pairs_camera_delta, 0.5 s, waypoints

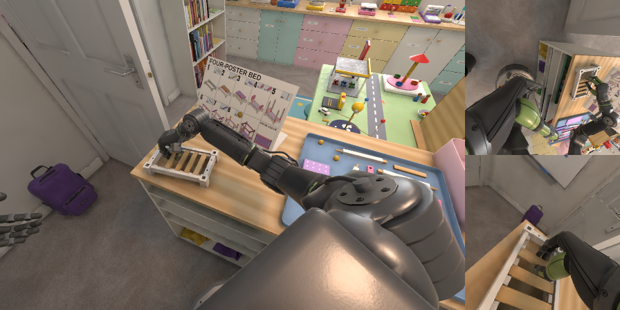R -232 4 736, -9 64 76, -95 -28 12, 15, tips 15 30 125, 24 60 126, 6 61 125, -10 42 56, -22 42 51. L -444 113 397, 90 -19 40, 21 -59 -78, 96, tips 15 12 123, 21 -106 124, 4 -106 125, -13 -107 122, -28 -104 102. Base. Head -37 49. Camera 618, 0 -65 -76

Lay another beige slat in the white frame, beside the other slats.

R: position x=+1 y=+4 z=+5 rotation rx=-1.4 ry=+4.1 rz=-3.5 grip=-15 thumb thumb_x=+1 thumb_y=+14 thumb_z=-4 index index_x=-1 index_y=-7 index_z=-2 middle middle_x=+0 middle_y=-6 middle_z=-2 ring ring_x=+0 ring_y=+0 ring_z=+0 little little_x=+1 little_y=-1 little_z=+1 | L: position x=+0 y=+0 z=+0 rotation rx=+0.0 ry=-0.1 rz=+0.0 | base forward=+0 left=+0 turn_left=+0.0
